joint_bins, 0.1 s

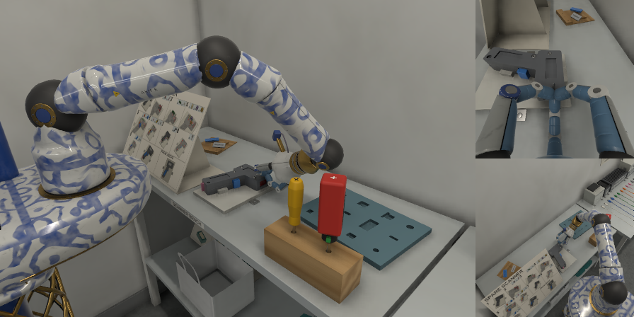R joints 42 71 11 70 36 80 -24, 524 -119 854, 3 85 -53, 86 -29 -42, 1, tips 0 -9 131, 7 4 130, -7 4 130. Torso joints 574. Base. Camera -73 -743 1303, 57 71 -42, 77 -64 -5

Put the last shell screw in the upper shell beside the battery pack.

128 127 128 128 128 128 128 0 128 129 128 128 128 129 128 128 128 128 128 128 128
